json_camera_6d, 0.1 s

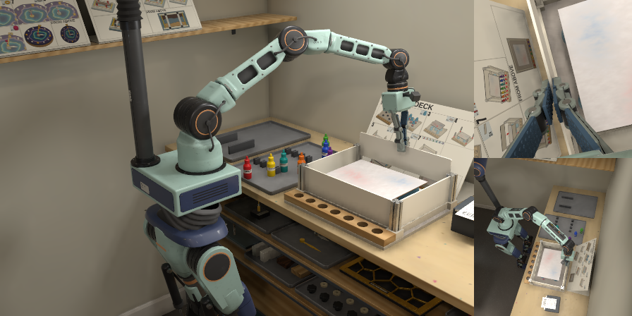R 540 -41 1727, 15 96 22, -79 25 -56, 3. Base. Camera 1647, -4 -93 -37
{"arm": {"position": [0.540, -0.041, 1.727], "rotation": [0.596, 0.089, -0.798, -0.789, 0.251, -0.561], "gripper": 0.003}, "base": [0.000, 0.000, 0.000]}

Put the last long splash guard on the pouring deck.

{"arm": {"position": [0.541, -0.020, 1.735], "rotation": [0.595, 0.084, -0.800, -0.789, 0.253, -0.560], "gripper": 0.000}, "base": [0.000, 0.000, 0.000]}
